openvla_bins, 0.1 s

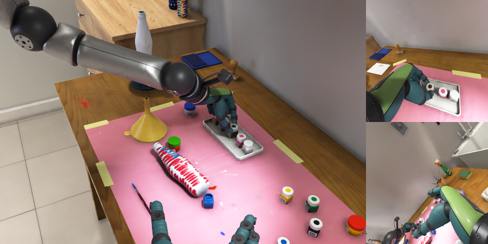R 24 120 448, 16 -56 81, 98 16 -8, 96, tips 15 -12 123, 21 106 124, 4 106 125, -13 107 122, -28 104 102. L 126 8 933, 40 83 39, -44 55 -71, 9, tips 15 -30 124, 16 -62 125, 6 -45 63, -10 -43 56, -22 -42 51. Camera 611, 0 -80 -60

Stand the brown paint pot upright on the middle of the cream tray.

128 128 128 128 128 128 255 128 128 128 128 128 128 128 128 128 128 128 128 128 128 128 128 129 128 128 128 128 0 128 128 128 128 128 128 128 128 128 128 128 128 128 128 128
